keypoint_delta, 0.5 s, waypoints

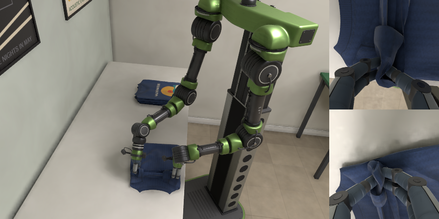R -97 1134 976, -5 100 1, 10 0 100, 2, tips 0 -16 144, 12 3 146, -12 3 147. L 116 1133 953, -6 100 1, 10 0 99, 2, tips 0 6 145, 12 -12 147, -12 -13 146. Base. Camera 1175, 3 59 80, 100 -5 0

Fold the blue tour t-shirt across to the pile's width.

R501500499493501430507500571t500471501i500542500m500541500 L499501500506499571492500431t500538500i500467499m500469501 B500500500
